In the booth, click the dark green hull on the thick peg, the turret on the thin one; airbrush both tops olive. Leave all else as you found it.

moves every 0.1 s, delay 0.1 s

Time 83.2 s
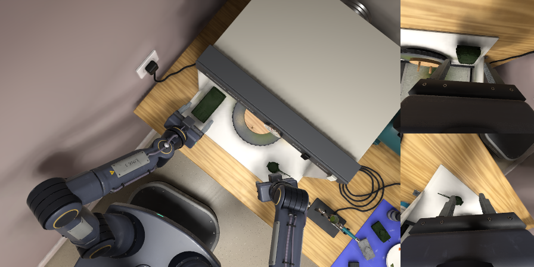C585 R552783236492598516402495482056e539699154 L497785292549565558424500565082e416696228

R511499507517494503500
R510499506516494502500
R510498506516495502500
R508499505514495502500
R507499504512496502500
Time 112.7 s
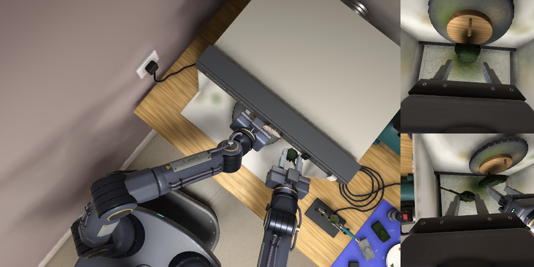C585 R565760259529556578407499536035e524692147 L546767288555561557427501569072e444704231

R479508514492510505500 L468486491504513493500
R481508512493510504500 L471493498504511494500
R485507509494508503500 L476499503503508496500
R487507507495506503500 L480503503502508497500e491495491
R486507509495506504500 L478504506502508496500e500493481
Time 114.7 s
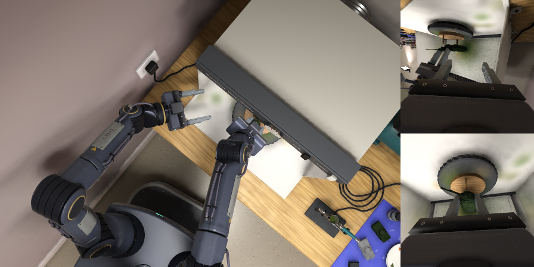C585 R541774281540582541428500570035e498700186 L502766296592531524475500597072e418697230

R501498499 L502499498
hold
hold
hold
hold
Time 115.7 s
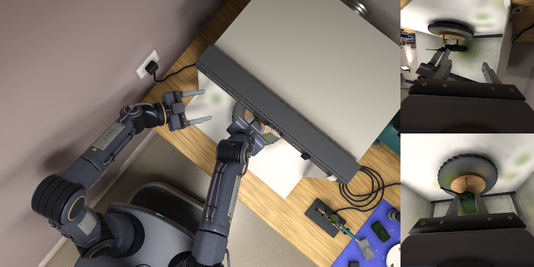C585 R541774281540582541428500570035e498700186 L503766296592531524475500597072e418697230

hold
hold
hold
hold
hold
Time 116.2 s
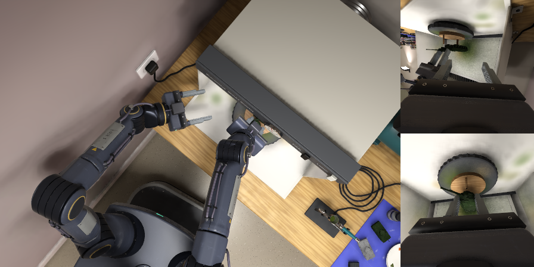C585 R541774281540582541428500570035e498700186 L503766296592531524475500597072e418697230

hold
R500500498
R500501498
R500502499
R500504500
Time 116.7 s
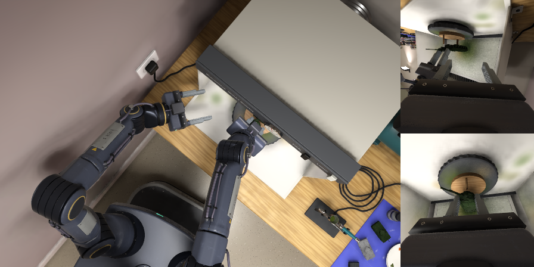C585 R541774281540582541428500570035e498700186 L503766296592531524475500597072e418697230

R500505499
R500506499
R500506499
R500506499
R500505499
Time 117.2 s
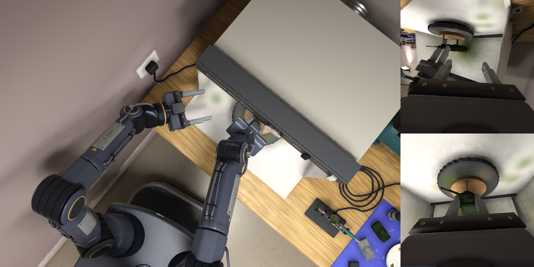C585 R541777281540582541429500570035e498700187 L503766296592531524475500597072e418697230

R500505499
R500503499
R499503499
hold
hold
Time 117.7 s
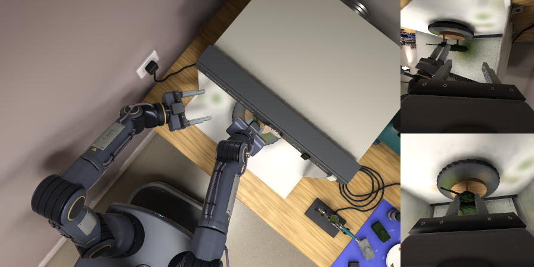C585 R541779281540582541429500570035e497701188 L503766296592531524475500597072e418697230

hold
hold
R500505498
R500506498
R500510499499500501500
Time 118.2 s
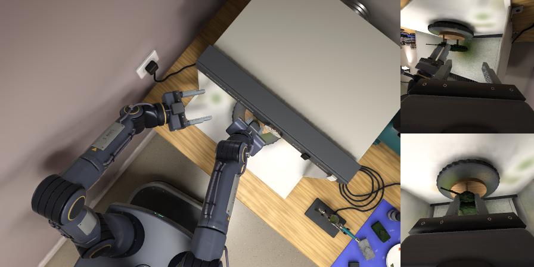C585 R541779281540582541428500570035e497701188 L503766296592531524475500597072e419697230

R500514499498500502500
R500517499
R500521498497500503500
R500523498
R501523498496500502500
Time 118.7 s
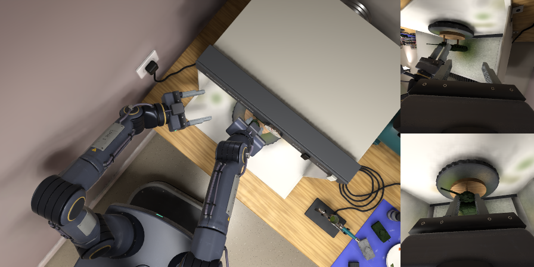C585 R541779282540582542429499570036e498701188 L502766295592531524475500597072e419697230

R501522498
hold
R501519498
R501517498
R501512498497500501500
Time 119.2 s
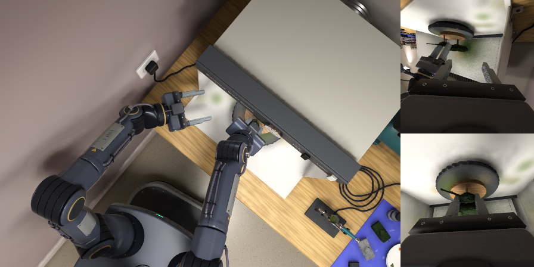C585 R541780282540582542429499570035e498701188 L502766295592531524475500597072e419697230

R501507497498500500500
R501503497499500500500
R501498497
R501496498
R500495499500500499500
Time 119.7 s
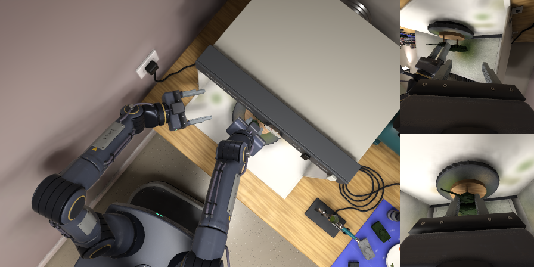C585 R541780281539582541428499570035e498701188 L503766296592531524475500597072e418697230

R499495499
hold
R500498499
hold
hold
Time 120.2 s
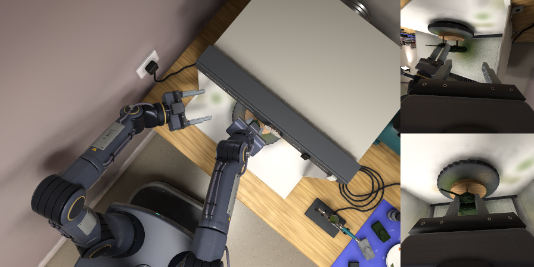C585 R541778281540582541428500570035e498701187 L503766296592531524475500597072e418697230

hold
hold
hold
hold
hold
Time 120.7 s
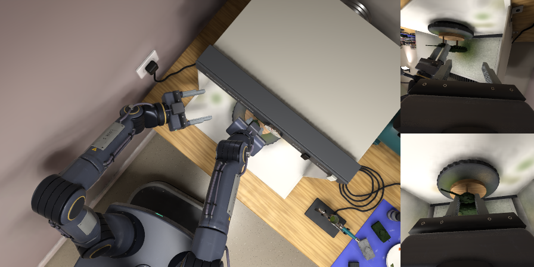C585 R541778281540582541428500570035e498701187 L503766296592531524475500597072e418697230

hold
hold
hold
hold
hold
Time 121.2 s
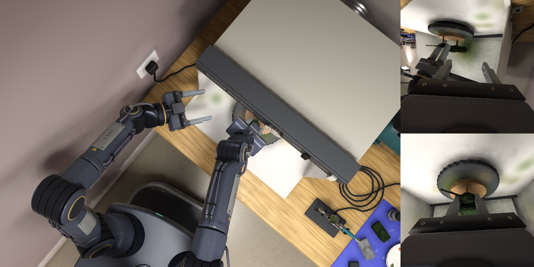C585 R541778281540582541428500570035e498701187 L503766296592531524475500597072e418697230

hold
hold
R500499499
R500500499
R500501499
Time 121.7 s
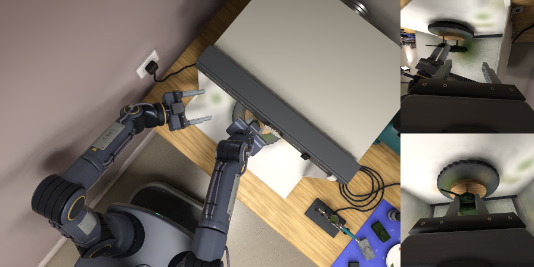C585 R541778281540582541428500570035e498701187 L503766296592531524475500597072e418697230

R500502499
R500501499
R500500499501500500514
R500500499
hold
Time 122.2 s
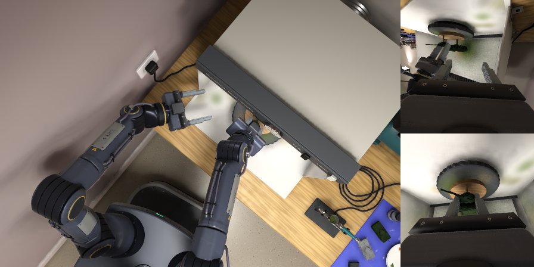C585 R541779281540582541428500570035e498701188 L503766296592531524475500597072e418697230

hold
hold
hold
hold
R499497498
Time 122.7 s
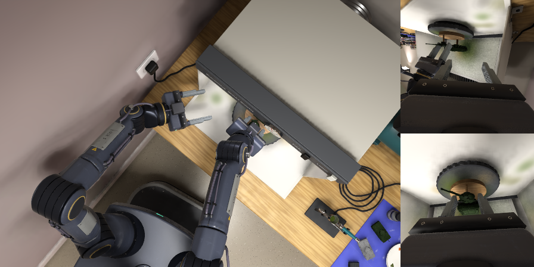C585 R541780281540582541428500570049e498701188 L503766296592531524475500597072e418697230

R498493496
R496488493
R495484490
R498481484502502502500
R502480478503502505481
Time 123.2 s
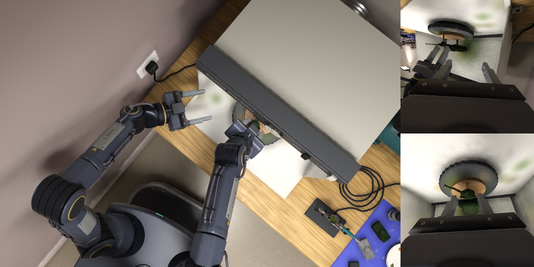C585 R540775279540582541428500570049e497699184 L503766296592531524475500597072e418697230

R509483470505503508500
R515487464507504510500
R519490460508505512500
R522492458509505513500
R524493456509505514500
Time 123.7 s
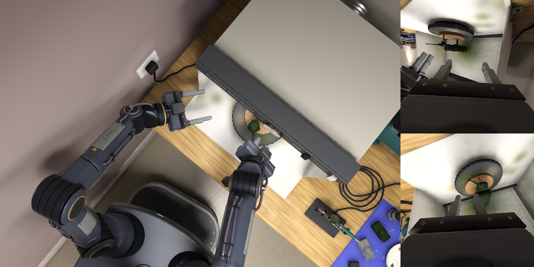C585 R545767263530582548434482573030e507692164 L503766296592531524475500597072e418697230

R525493455509505514500
R525492457509506513500
R524492457509506513500
R523492457509505513500
R524493458508505513500
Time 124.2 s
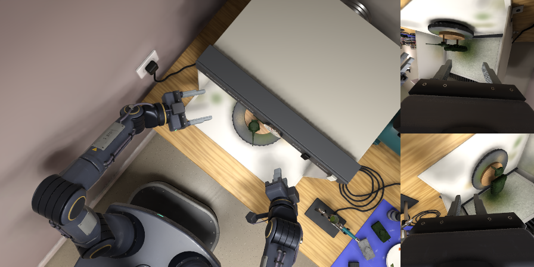C585 R559763240515579560450454573030e525694134 L503766296592531524475500597072e418697230

R526494459508505514500
R527497460509505514500e515522457
R530499462509506514500e516525461
R531502465509506513500
R534504467509506513500
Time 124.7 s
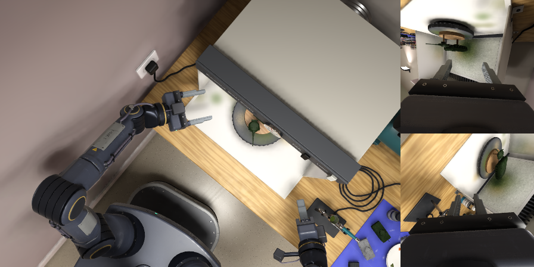C585 R573761218502570571472432568030e535705109 L503766296592531524475500597072e419697230

R535506467510505514500 L499499500
R535506468509505514500
R535506468509505513500
R535506468509506513500
R535506468509506514500
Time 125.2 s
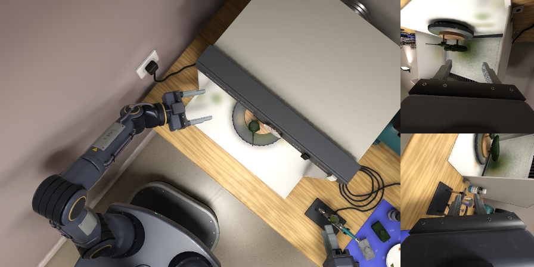C585 R592765201493555583498417555030e544720095 L503766296592531524475500597072e419697230

R535505468509506514500
R533505470509505512500
R528504474507504510500
R523503479506504509500
R514501487504503506500
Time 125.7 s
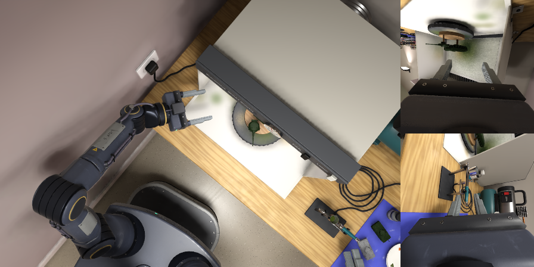C585 R611768185490539591523412541030e551736088 L503766296592531524475500597072e419697230

R509501491502502503500
R503499496501500501500
R500499499
hold
hold
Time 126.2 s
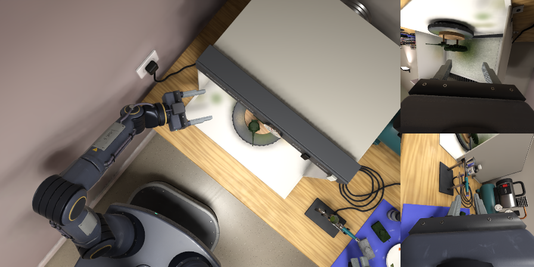C585 R616769181490535593530412536030e553740088 L503766296592531524475500597072e419697230

hold
hold
R498498500
R497498500
hold
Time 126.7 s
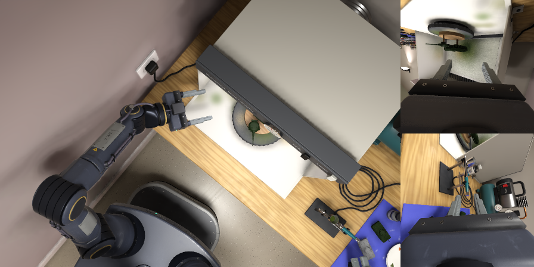C585 R616769181490535593530412536030e553740088 L503766296592531524475500597072e419697230

hold
hold
hold
hold
hold
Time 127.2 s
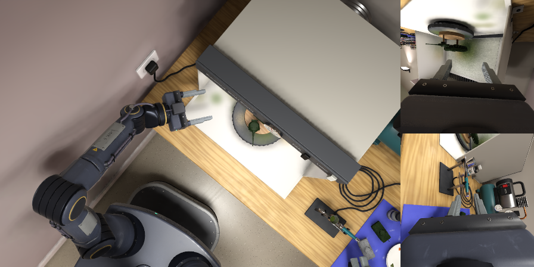C585 R615769181490535593530412536030e553740088 L503766296592531524475500597072e419697230

hold
hold
hold
hold
hold
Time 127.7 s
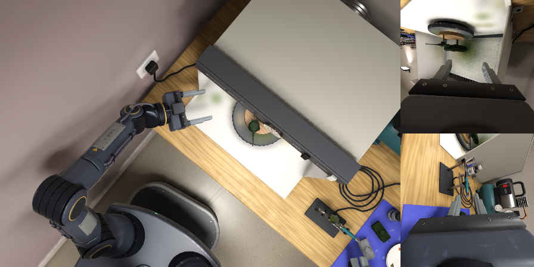C585 R615769181490535593530412536030e553740088 L503766296592531524475500597072e419697230

hold
hold
hold
hold
hold
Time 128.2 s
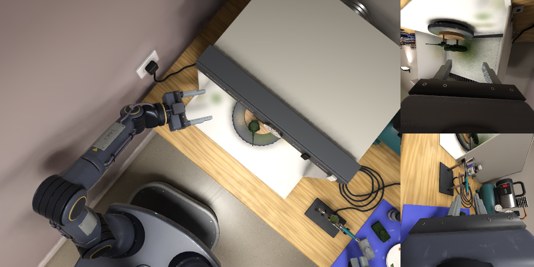C585 R615769181490535593530412536030e553740088 L503766296592531524475500597072e419697230

hold
hold
hold
hold
hold
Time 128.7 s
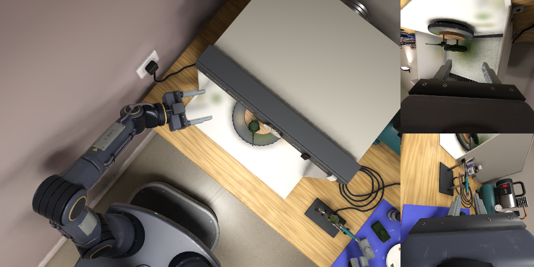C585 R615769181490535593530412536030e553740088 L503766296592531524475500597072e419697230

hold
hold
hold
hold
hold
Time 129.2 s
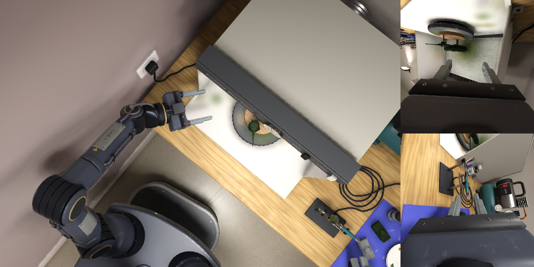C585 R615769181490535593530412536030e553740088 L503766296592531524475500597072e419697230

hold
hold
hold
hold
hold
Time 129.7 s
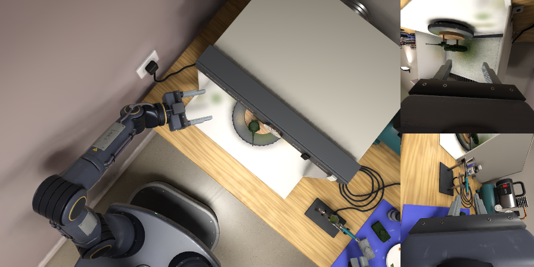C585 R615769181490535593530412536030e553740088 L503766296592531524475500597072e419697230

hold
R498500503
R498501506
R498503510
R498505515
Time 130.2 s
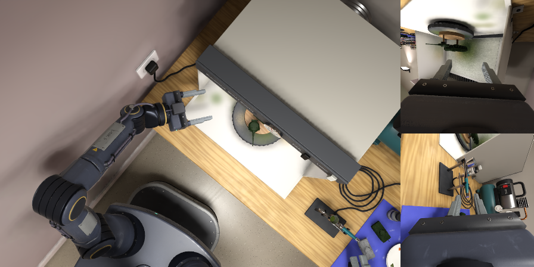C585 R615769182490535593530412536030e554740088 L503766296592531524475500597072e419697230

R497507519500500501500
R497508521
R497508520
R497507518
R498504514
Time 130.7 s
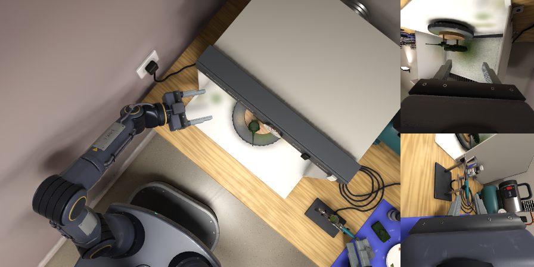C585 R614773192490535593531412536030e558742091 L503766296592531524475500597072e419697230

R498502510
R498501506
R498501503
hold
R499499500
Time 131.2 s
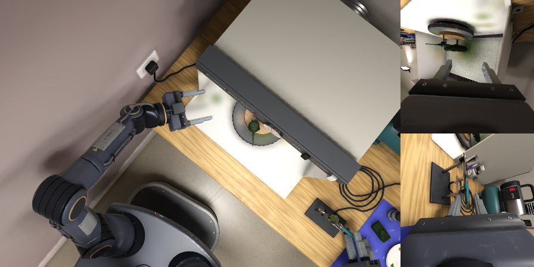C585 R614775197490535593531412536030e560743093 L503766296592531524475500597072e419697230

R499499500500500500470
R499499500
hold
hold
hold
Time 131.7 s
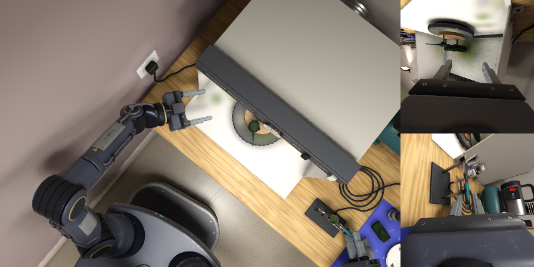C585 R614776197490535593531412536017e560743093 L503766296592531524475500597072e419697230

hold
hold
R499498500
R499496500
R498492500
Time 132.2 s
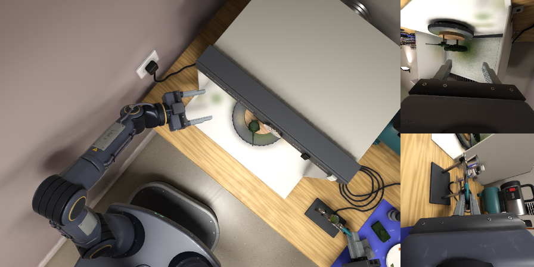C585 R614776197490535593531412536011e560743093 L503766296592531524475500597072e419697230

R498490500
R497488501499500499500
R495487503
R491486504498501498500
R489488503498501497500
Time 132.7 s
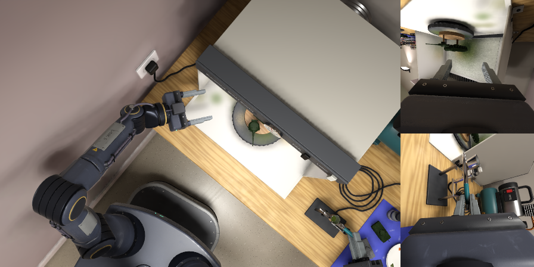C585 R613771198490536593530412538011e559739094 L503766296592531524475500597072e419697230

R486489500498501497500
R484490495498501497500
R481491489498503498500
R480491485498504498500
R478490483498506498500
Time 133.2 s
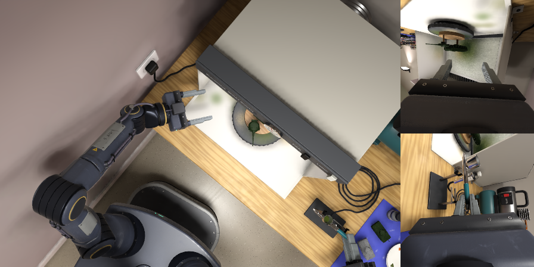C585 R606766197495541591527413540011e550731092 L503766296592531524475500597072e419697230

R476489484498509497500e460481487
R474486486497511497500e453477490
R474486489496511497500e454479494
R483491494497507498500e473493493
R494496497499503499500e495510489
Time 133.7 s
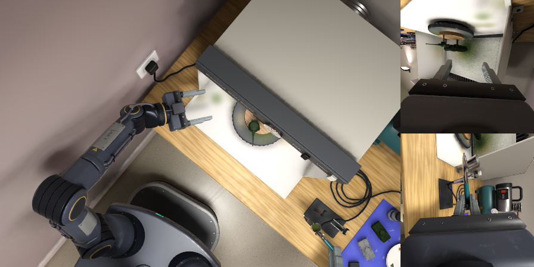C585 R593760189513546588529413541011e528719086 L503766296592531524475500597072e419697230

R500499499e507518488
R499499500e508518489 L499499499500500500460
R489493498498505499500e488501494 L500498497499501499460
R478488496495511498500e462480503 L502497493498502498460
R471487500492513498500e451468514 L503494485496503497500
